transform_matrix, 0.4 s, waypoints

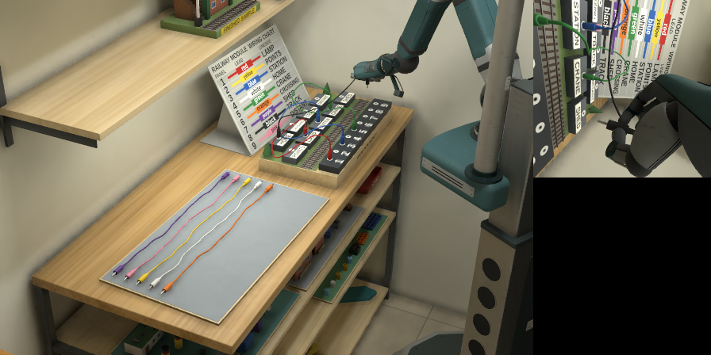R 622 -33 1007, 57 -55 -61, 71 71 1, 1, tips 18 34 106, 19 56 108, 6 45 63. Base. Camera -1200 1541 2102, 71 -47 -52, -55 -84 0
matrix: -0.427 0.706 0.565 0.622 0.439 0.708 -0.553 -0.033 -0.790 0.012 -0.612 1.007; gripper: 0.001; thumb: 0.018 0.034 0.106; index: 0.019 0.056 0.108; middle: 0.006 0.045 0.063
base: 0.000 0.000 0.000

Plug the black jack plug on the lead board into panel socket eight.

matrix: -0.402 0.744 0.534 0.640 0.446 0.669 -0.595 -0.075 -0.799 -0.001 -0.601 0.952; gripper: 0.000; thumb: 0.018 0.041 0.103; index: 0.020 0.049 0.104
